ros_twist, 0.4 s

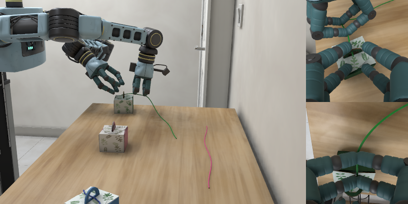R 550 -93 903, -18 -3 -98, 22 -98 -1, 0, tips 19 -4 107, 19 5 107, -19 5 108, -19 -5 108. L 468 -98 943, 76 -20 -62, -25 -97 0, 13, tips 19 14 131, 19 -15 131, -19 -15 131, -19 15 131. Base. Camera 745 -1307 1237, -11 96 -27, 99 12 1

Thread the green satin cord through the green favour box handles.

right_twist: {linear: {x: -0.045, y: 0.004, z: -0.011}, angular: {x: -0.05, y: 0.26, z: 0.12}}
right_gripper: {position: 0.000}
right_thumb: {thumb_x: 0.000, thumb_y: 0.000, thumb_z: 0.000}
right_index: {index_x: 0.000, index_y: 0.000, index_z: 0.000}
right_middle: {middle_x: 0.000, middle_y: 0.000, middle_z: 0.000}
right_ring: {ring_x: 0.000, ring_y: 0.000, ring_z: 0.000}
left_twist: {linear: {x: 0.025, y: -0.003, z: -0.018}, angular: {x: 0.00, y: 0.00, z: 0.07}}
left_gripper: {position: 0.013}
left_thumb: {thumb_x: 0.000, thumb_y: 0.000, thumb_z: 0.000}
left_index: {index_x: 0.000, index_y: 0.000, index_z: 0.000}
left_middle: {middle_x: 0.000, middle_y: 0.000, middle_z: 0.000}
left_ring: {ring_x: 0.000, ring_y: 0.000, ring_z: 0.000}
cmd_vel: {linear: {x: 0.000, y: 0.000}, angular: {z: 0.000}}
